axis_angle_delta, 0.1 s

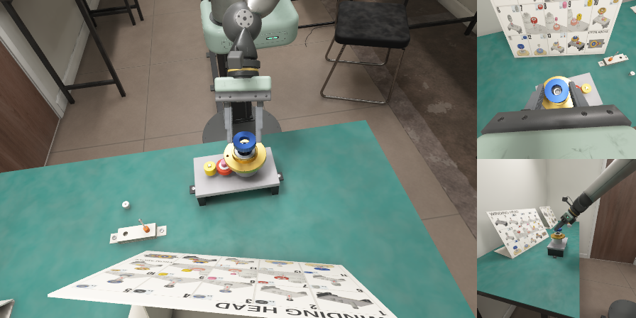R 639 -55 171, 67 -12 -74, -18 -98 0, 48. Base. Camera 1053 -98 643, -61 4 -80, 14 99 -6

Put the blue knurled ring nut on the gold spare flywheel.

position: 0.0 0.0 -0.1; gripper: 3.9
base: 0.0 0.0 0.0
